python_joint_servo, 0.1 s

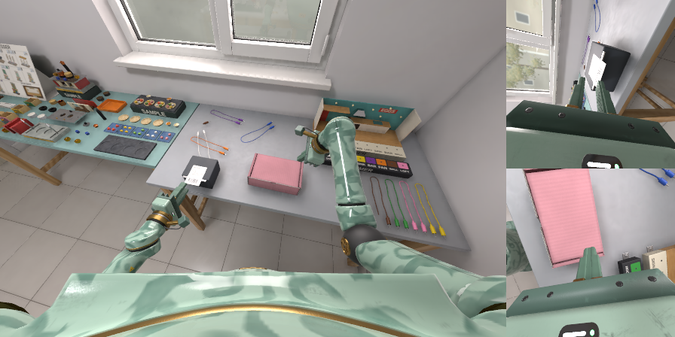R joints 27 3 -4 92 59 -119 -30, 527 -185 138, 30 25 -92, 94 -23 24, 0. L joints -22 28 -12 110 -47 -8 -17, 410 254 108, 95 -22 -24, -24 4 -97, 22. Torso joints 425. Base. Head 0 54. Camera 112 1 652, 58 0 -81, 0 -100 0
right.servo_j([0.475, 0.056, -0.070, 1.610, 1.024, -2.080, -0.525])
right.gripper.move(0.000)
left.servo_j([-0.380, 0.491, -0.205, 1.926, -0.813, -0.144, -0.303])
left.gripper.move(0.022)
torso.move(0.425)
base.move(0.000, 0.000, 0.000)
head.move(0.001, 0.950)

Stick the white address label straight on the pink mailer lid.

right.servo_j([0.476, 0.055, -0.072, 1.608, 1.021, -2.078, -0.525])
left.servo_j([-0.351, 0.186, 0.007, 1.745, -1.060, 0.247, -0.484])
head.move(0.003, 0.949)
